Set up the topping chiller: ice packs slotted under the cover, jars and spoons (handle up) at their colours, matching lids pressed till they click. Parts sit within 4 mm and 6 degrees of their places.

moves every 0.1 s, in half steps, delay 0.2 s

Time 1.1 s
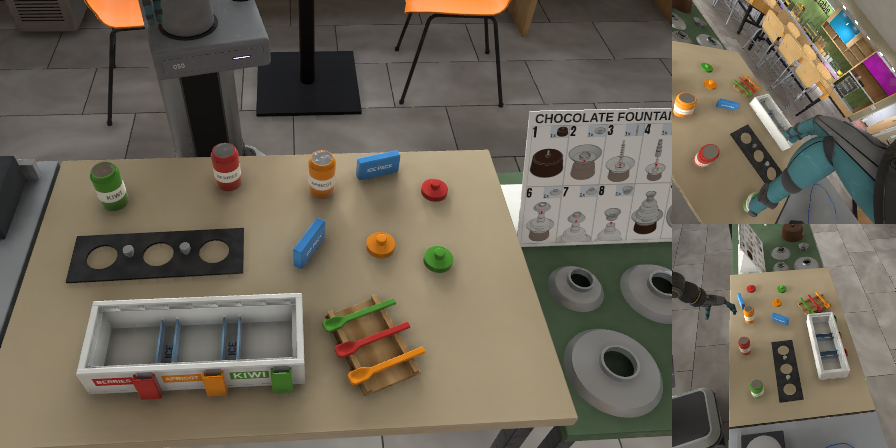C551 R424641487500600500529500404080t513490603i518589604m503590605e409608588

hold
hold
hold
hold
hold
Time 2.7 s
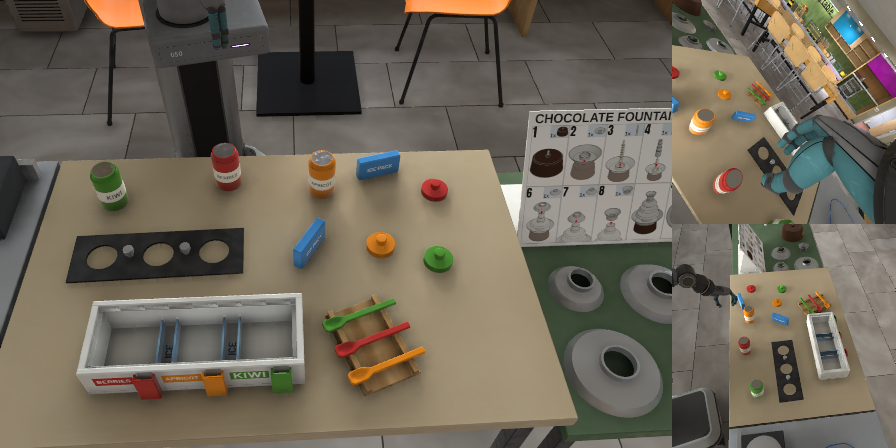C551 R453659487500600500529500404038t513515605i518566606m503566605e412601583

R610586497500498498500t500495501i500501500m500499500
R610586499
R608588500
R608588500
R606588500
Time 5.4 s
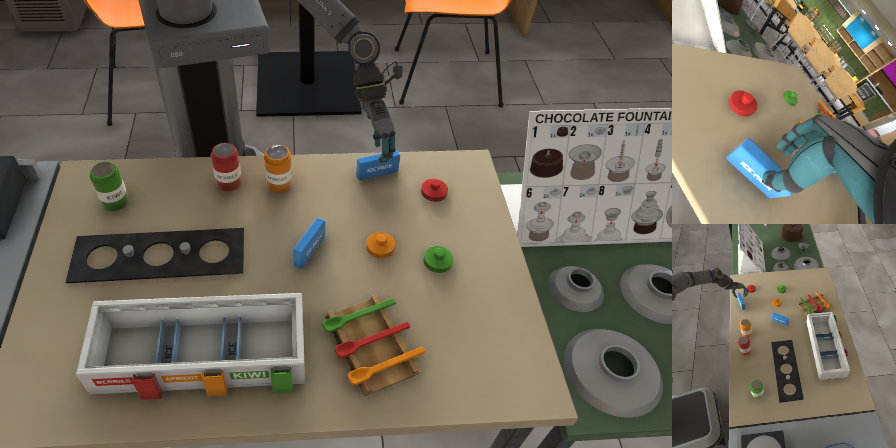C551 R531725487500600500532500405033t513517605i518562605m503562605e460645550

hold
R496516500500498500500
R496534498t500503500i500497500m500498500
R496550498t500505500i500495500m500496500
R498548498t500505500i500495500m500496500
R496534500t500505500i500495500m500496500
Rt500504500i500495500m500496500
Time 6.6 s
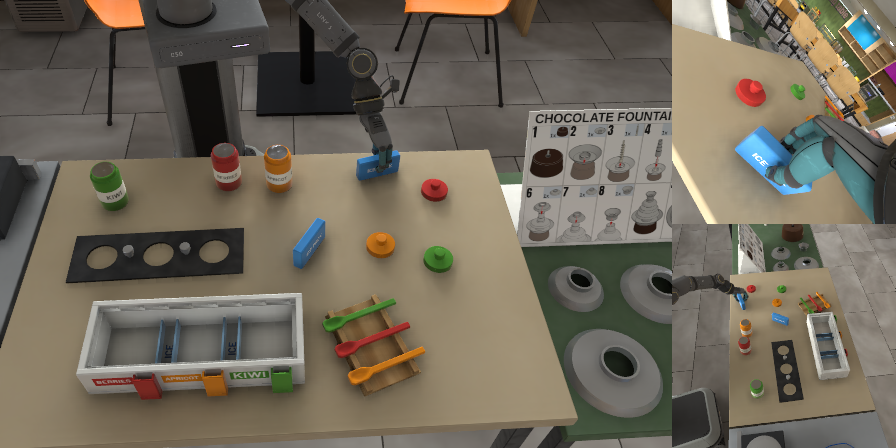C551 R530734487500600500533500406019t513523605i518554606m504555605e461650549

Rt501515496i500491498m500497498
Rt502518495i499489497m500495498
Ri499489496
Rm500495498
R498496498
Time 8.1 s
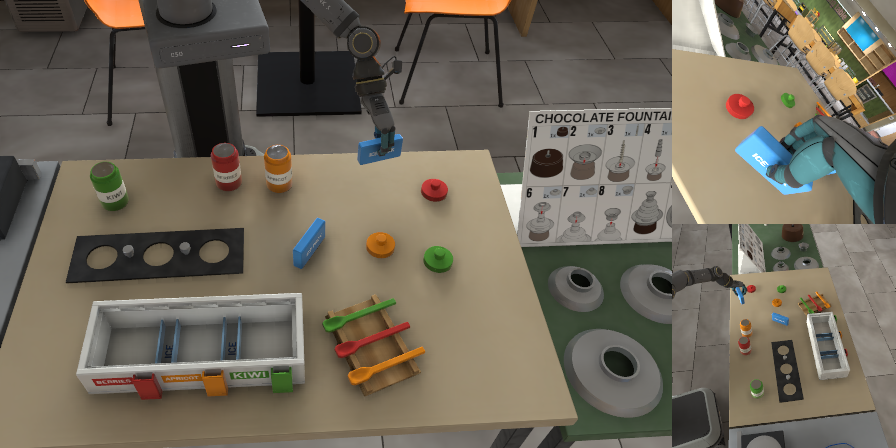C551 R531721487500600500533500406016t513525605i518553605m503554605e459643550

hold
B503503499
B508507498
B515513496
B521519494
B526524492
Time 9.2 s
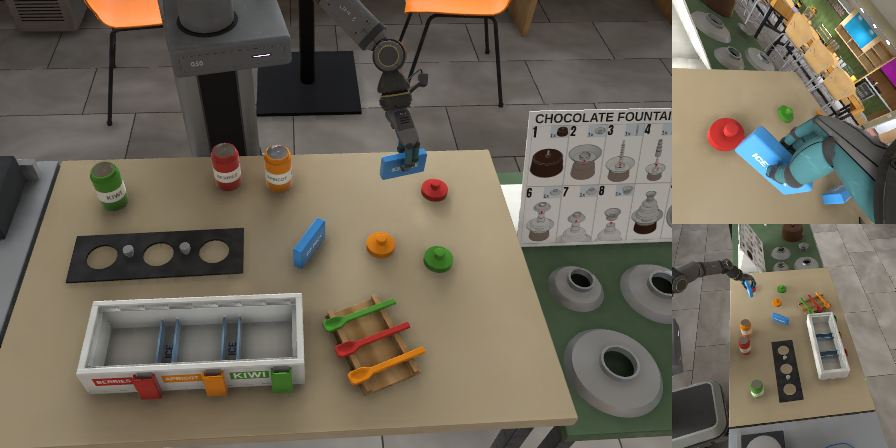C551 R544721472500600500530500405016t513525605i518553605m503554605e475643538

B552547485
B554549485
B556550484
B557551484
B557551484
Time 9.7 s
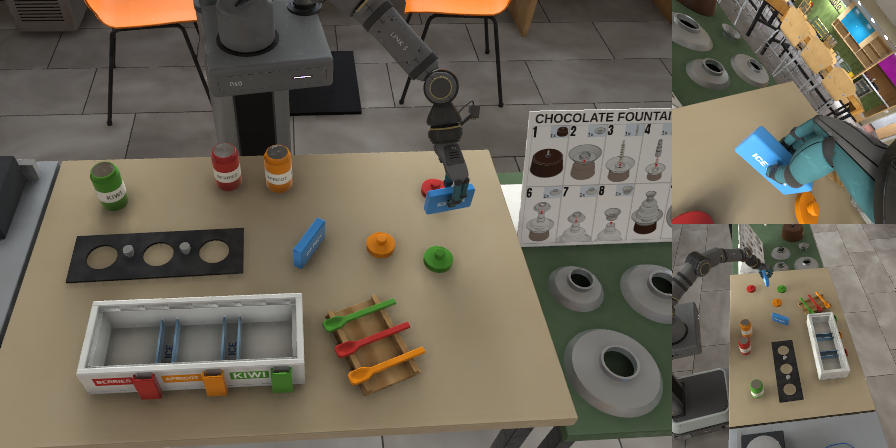C551 R567721447500600500525500403016t513525605i518553605m503554605e500643516

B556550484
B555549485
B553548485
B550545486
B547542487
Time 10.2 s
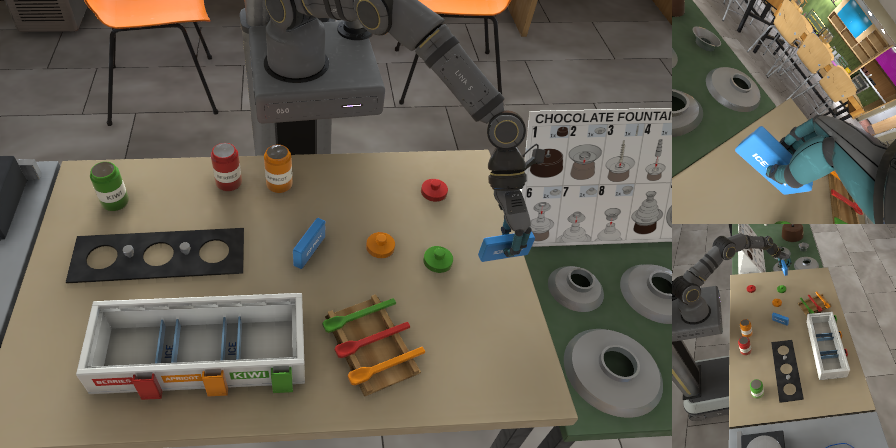C551 R590721418500600500520500402016t513525605i518553605m503554605e528643490

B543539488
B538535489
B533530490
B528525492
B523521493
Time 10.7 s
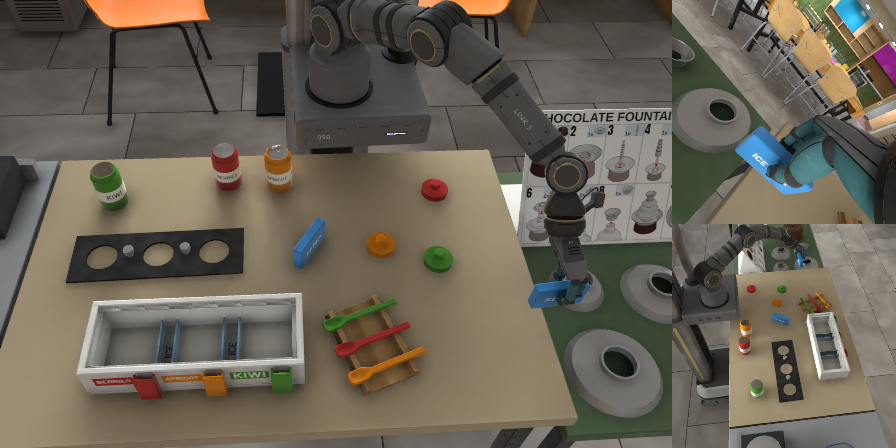C551 R609721393500600500515500401016t513525605i518553605m503554605e549643468

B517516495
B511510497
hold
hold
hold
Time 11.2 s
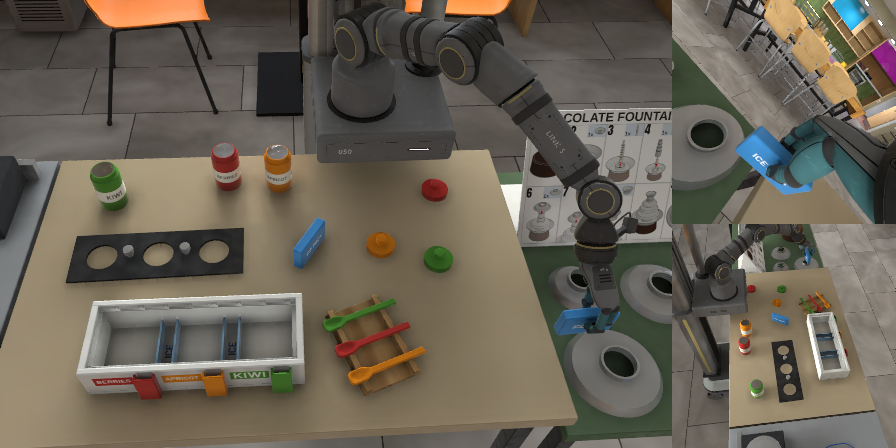C551 R617721381500600500513500401016t513525605i518553605m503554605e559643458

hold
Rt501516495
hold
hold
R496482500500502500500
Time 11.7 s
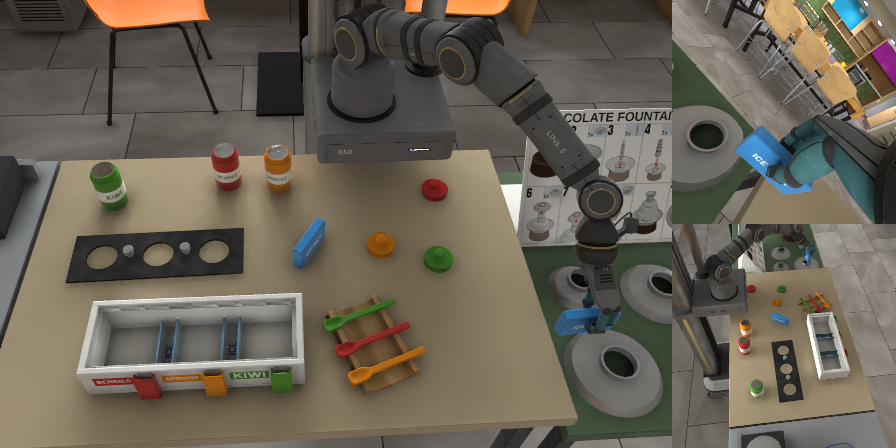C551 R616721381500600500513500401016t513525605i518553605m503554605e559643458

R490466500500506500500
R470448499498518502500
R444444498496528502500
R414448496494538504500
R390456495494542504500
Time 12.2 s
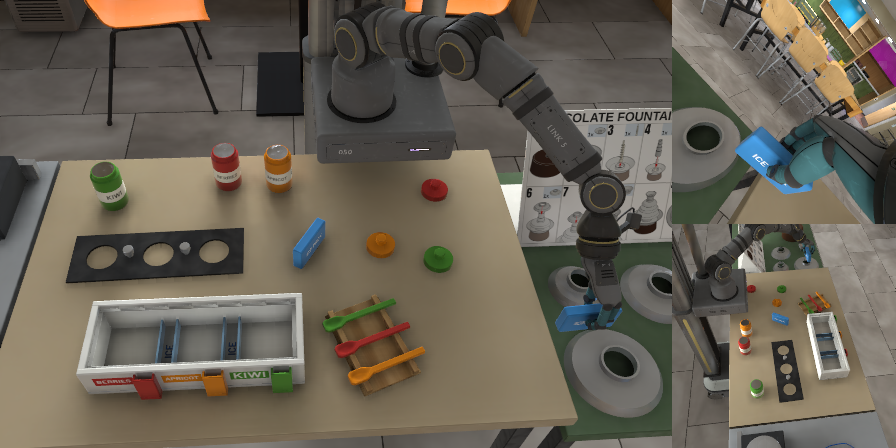C551 R615717381500600500510500400016t512525605i518553605m503554605e558640458

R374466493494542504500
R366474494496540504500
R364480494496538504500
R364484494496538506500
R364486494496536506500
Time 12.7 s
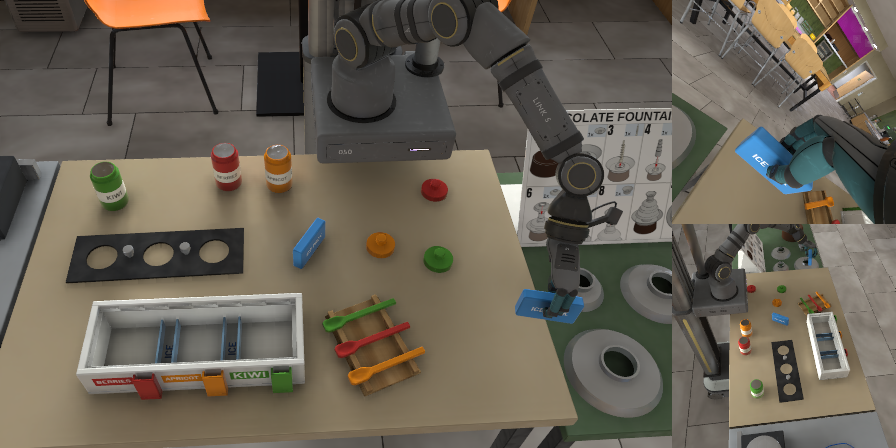C551 R593708380497600496481495402016t512525605i518553605m503554605e554628464

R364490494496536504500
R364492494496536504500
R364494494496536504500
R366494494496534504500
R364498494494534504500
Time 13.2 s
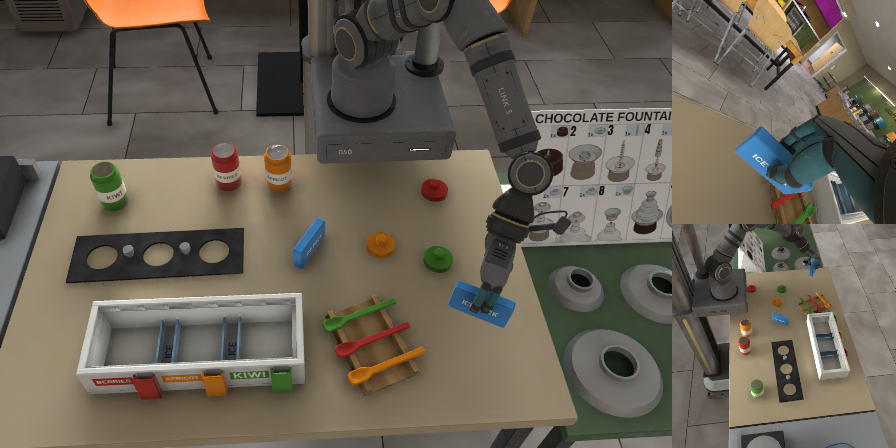C551 R564706378492600495456492411016t512525605i518553605m503554605e548621466

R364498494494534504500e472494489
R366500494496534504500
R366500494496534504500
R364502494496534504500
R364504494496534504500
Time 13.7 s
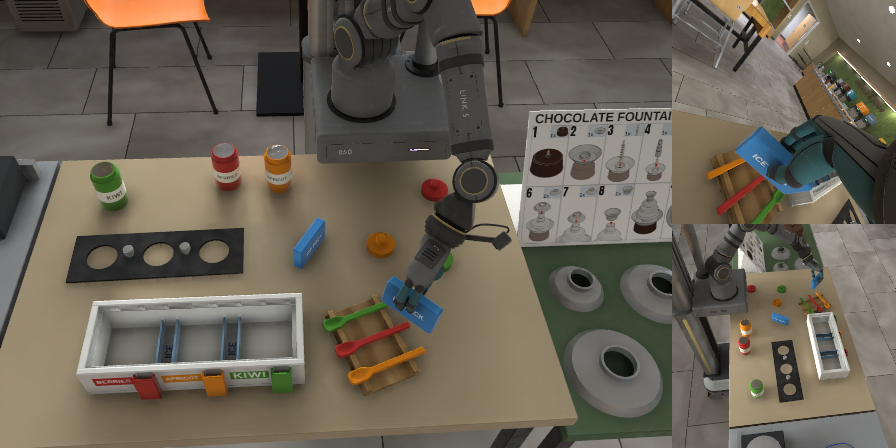C551 R536705377488599493435487425016t512525605i518553605m503554605e542619465

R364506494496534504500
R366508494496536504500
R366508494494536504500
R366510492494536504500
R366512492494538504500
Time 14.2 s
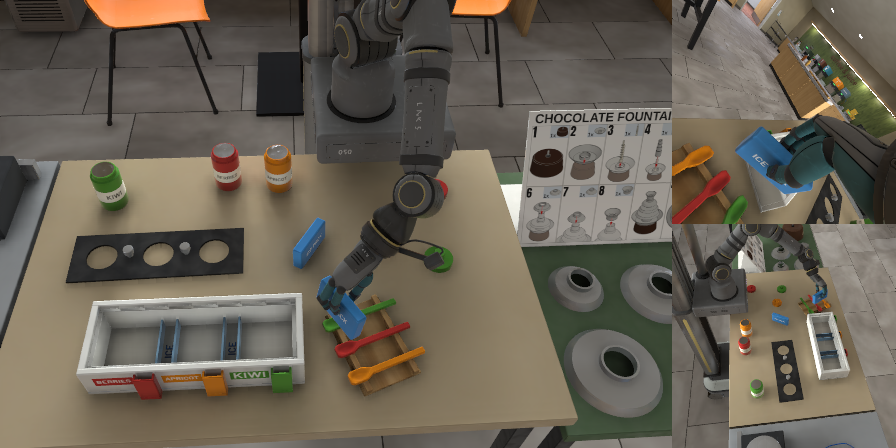C551 R507706375484599494419484444016t512525605i518553605m503554605e537621460

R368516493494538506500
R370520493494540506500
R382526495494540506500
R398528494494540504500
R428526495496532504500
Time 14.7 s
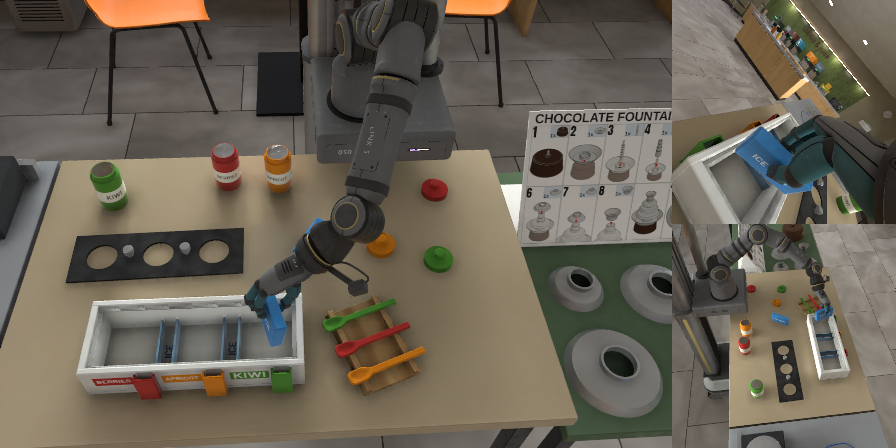C551 R478710373479598496407479469016t512525605i518553605m503554605e530629451

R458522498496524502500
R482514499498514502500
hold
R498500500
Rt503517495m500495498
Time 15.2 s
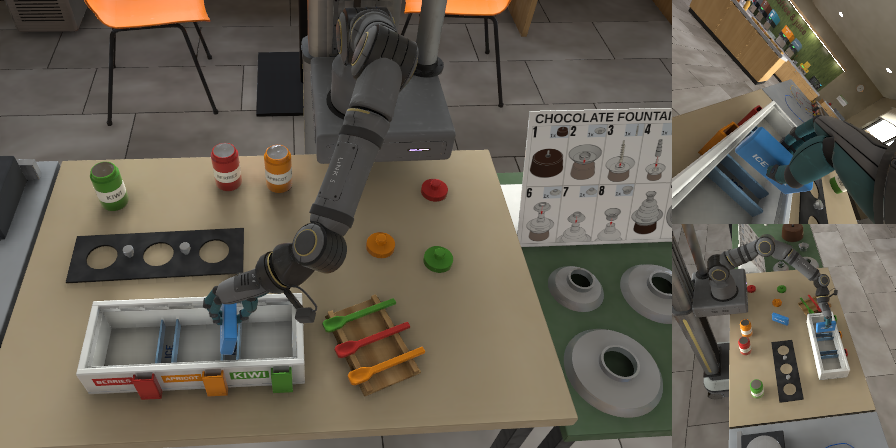C551 R464715373476597498403476491016t512525605i518553605m503554605e523640444

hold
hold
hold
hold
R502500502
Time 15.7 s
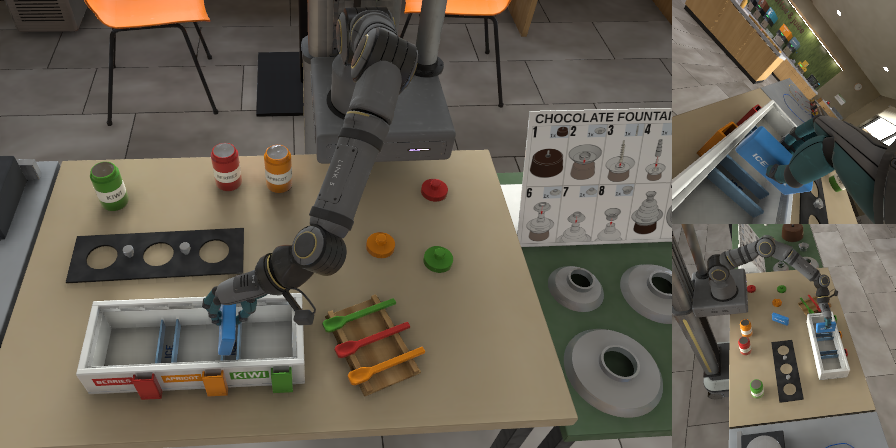C551 R463715373476597498403476492016t513525605i518553605m503554605e523640444

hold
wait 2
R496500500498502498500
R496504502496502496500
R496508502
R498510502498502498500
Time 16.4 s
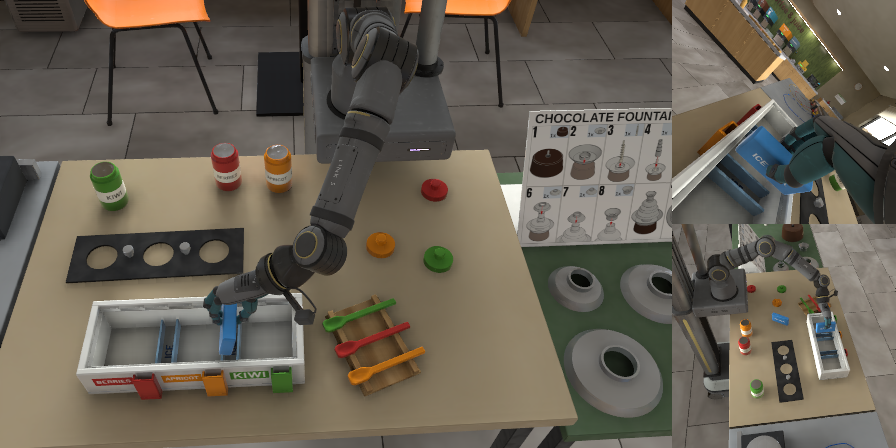C551 R464715373476597498403476493016t513525605i518553605m503554605e524640444

R498522500
R498534500
R498546500
R500546500
R502534502
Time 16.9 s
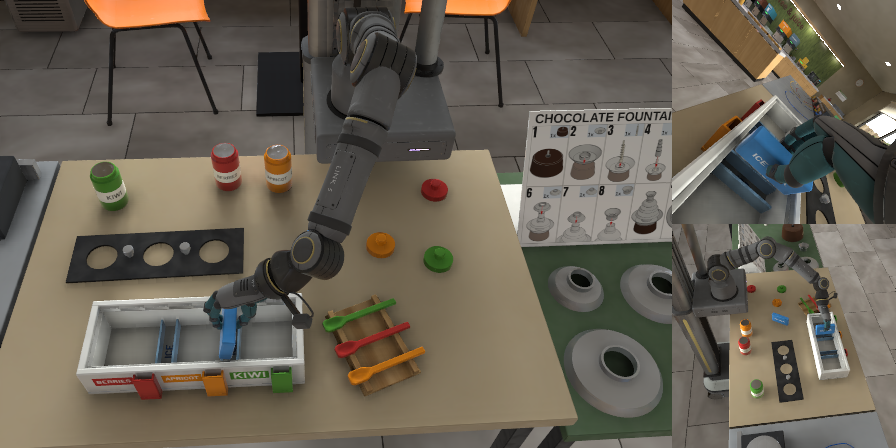C551 R463720373477597497403477494016t513525605i518553605m503554605e523642443

R506520502t501516495
R508508500
R508506502500500498500
R500510500502500488500
R490516500503500476500
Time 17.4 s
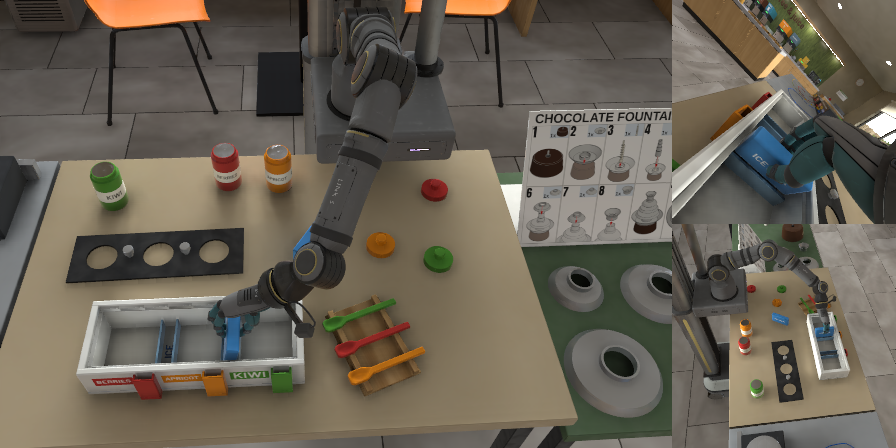C551 R464726373477597497403477494016t512525605i518553605m503554605e524646442

R482526499503500464500
R478530499502500460500
R484524499501500470500
hold
R498502500500498494500
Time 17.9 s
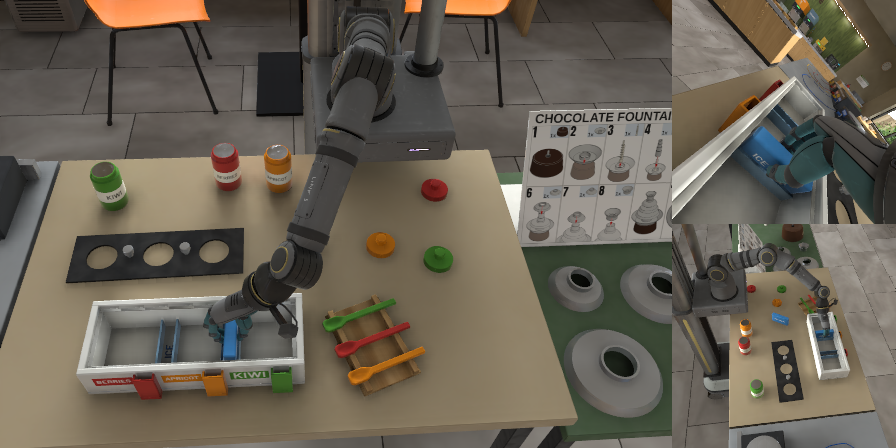C551 R462731373497600499400497494016t512525605i518553605m503554605e515646442

hold
hold
hold
R500500500t501512496i500492497m501496498
Rt500504499i500497499m500499499
Rt500499500i500501500m500501500
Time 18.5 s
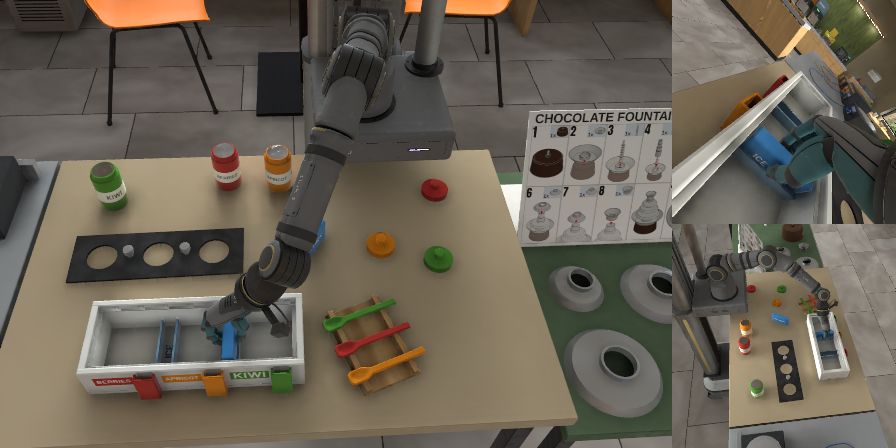C551 R462732373501600499400501494016t512525605i518553605m503554605e512646442

Rt500499500i500502500m500501500
R500496500t500499500i500502500m500502500
R500494500i499500500m500501500
R500478500t500497500i500503500m500503500
R500460504500502500500t500493500i500506500m500506500
R509438518500508500500t500494500i500506500e505450518
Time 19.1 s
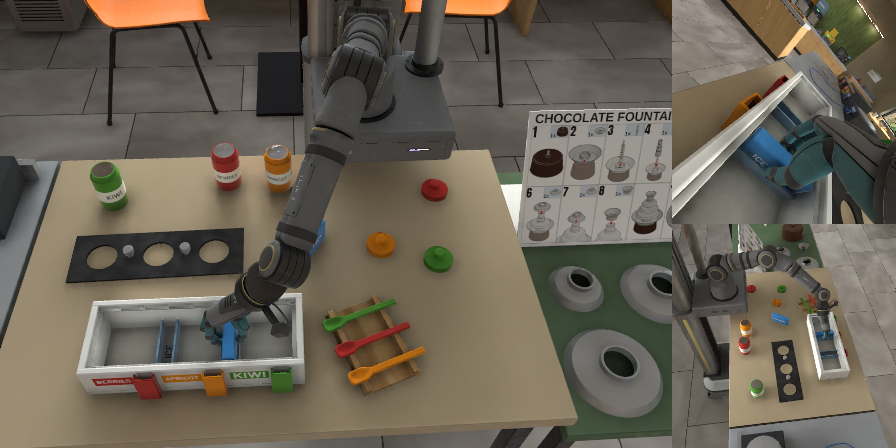C551 R462732373501600499400501494021t512522605i518555605m503556605e512646442

R522426539502516500500i500504500
R539428566502524500500t501499500m500501501
R554442594502528500500
R563460614502530500500
R567476621502530500500
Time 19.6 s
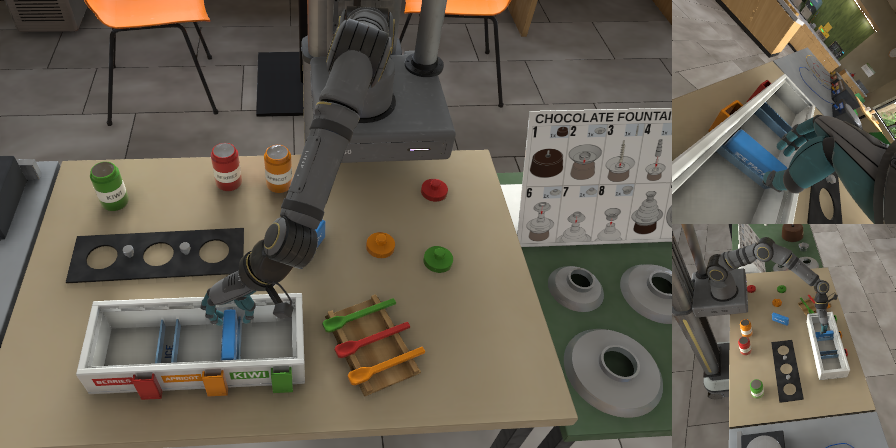C551 R465720378501600499400501501033t512516605i518562605m503562605e514635446

R569490625502530500500
R569500625502530502500
R569510625502530502500
R569518623504530500500
R565530617504530500500
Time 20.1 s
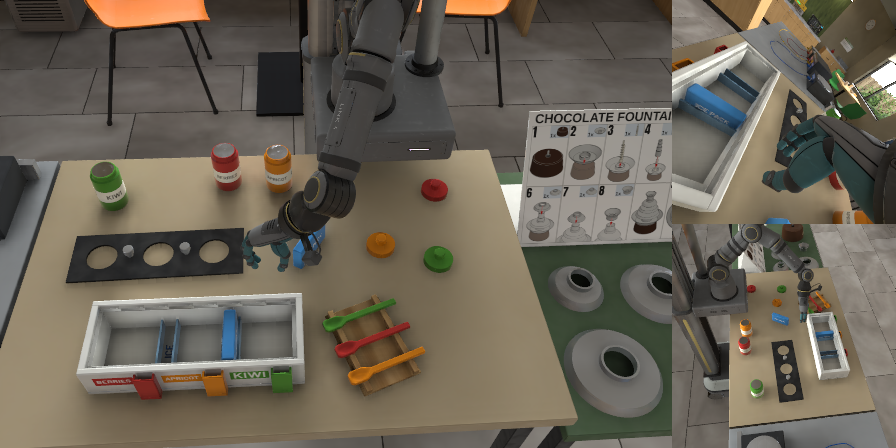C551 R479715403501600498402501522033t513516605i518562605m503562606e525619459

R558538606502530500500
R543544580502526500500
R528542553502522500500
R513530527
hold
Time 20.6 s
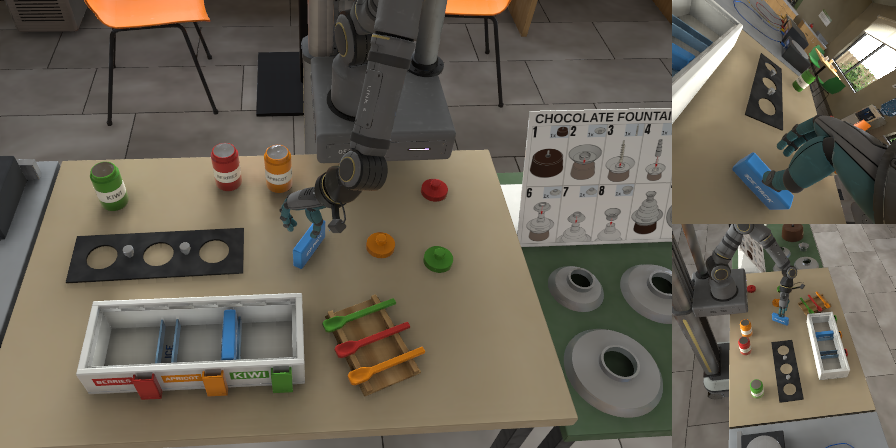C551 R492721426500600499409500542033t513516605i518562605m503562606e530613466

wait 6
R498500498
hold
hold
R500518498e496510488
R500538500t500504500i500497500m500496500
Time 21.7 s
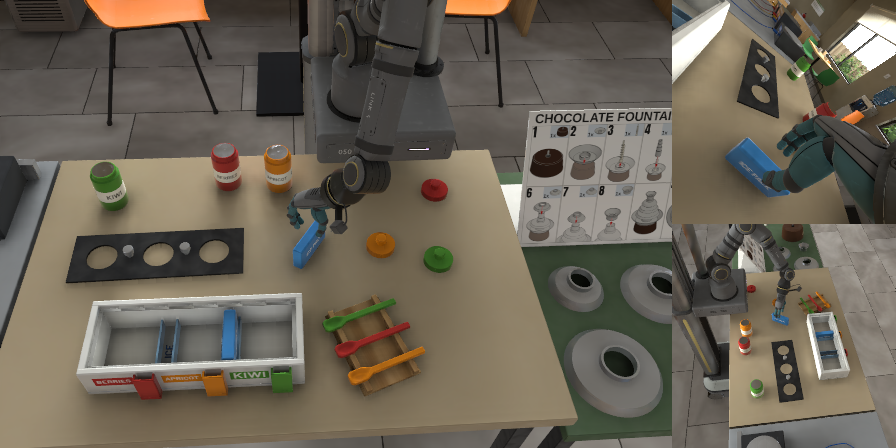C551 R494724430500600500412500547033t513516605i518562605m503562606e532615465

R498552500t500506500i500495500m500494500
R498552500t500506500m500494500
R498536500t500505500i500495500m500494500
Rt500505500i500495500m500494500
Rt500505500i500495500m500494500
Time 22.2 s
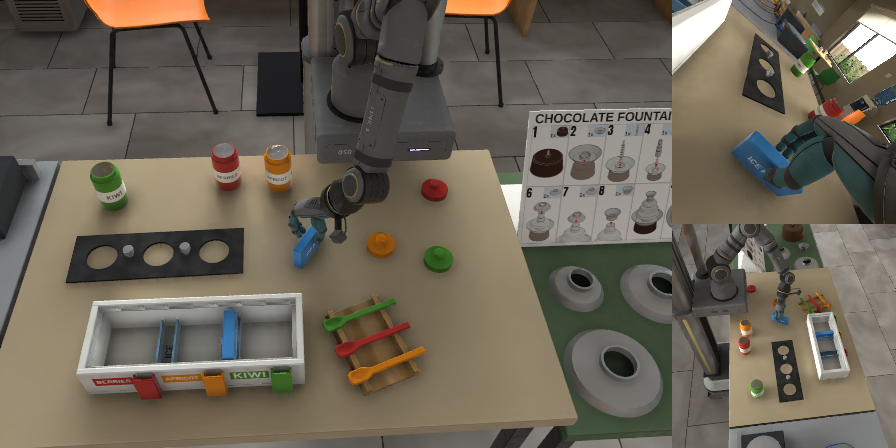C551 R494732430500600500412500547023t513521605i518558605m503557606e532619460

Rt500500499i500495500m500500499
Rt500506498i500498499m500498498
Rt501513496i500495498m500496498
Rt501519495i500492497m501494498
R500500500t501518495i500491497m501493498
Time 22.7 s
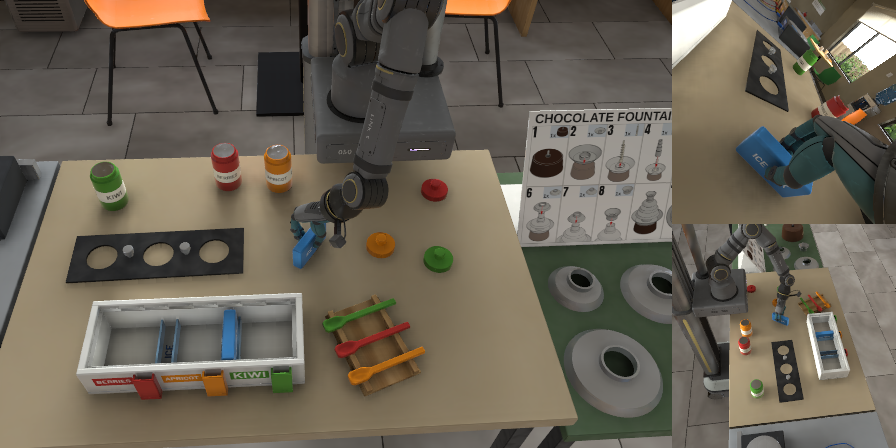C551 R493734430500600500412500547018t513522605i518553606m503553605e532621459

Ri499490497
Rt501516495
hold
R498496500
R498482498500498500500
